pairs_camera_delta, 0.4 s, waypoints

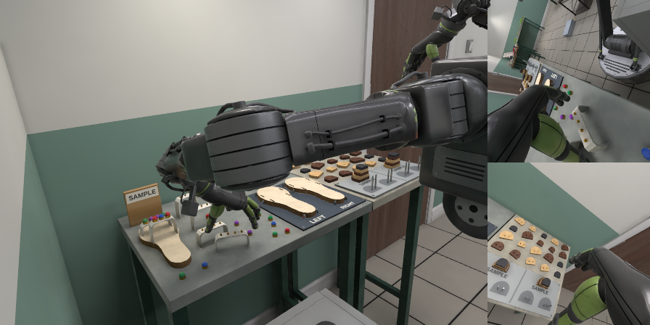R 572 -278 977, 7 95 30, -44 -24 86, 96, tips 15 -12 123, 21 106 124, 4 106 125, -13 107 122, -28 104 102. L -29 152 738, 0 78 63, -98 11 -14, 96, tips 15 10 124, 24 -103 125, 6 -103 125, -10 -40 66, -21 -39 60. Camera 424, -7 -95 -30

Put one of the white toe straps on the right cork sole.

R: rotation rx=-0.1 ry=+0.0 rz=+0.0 | L: position x=+0 y=+24 z=+5 thumb thumb_x=+0 thumb_y=+0 thumb_z=+0 index index_x=+0 index_y=+0 index_z=+0 middle middle_x=+0 middle_y=+0 middle_z=+0 ring ring_x=+0 ring_y=+0 ring_z=+0 little little_x=+0 little_y=+0 little_z=+0
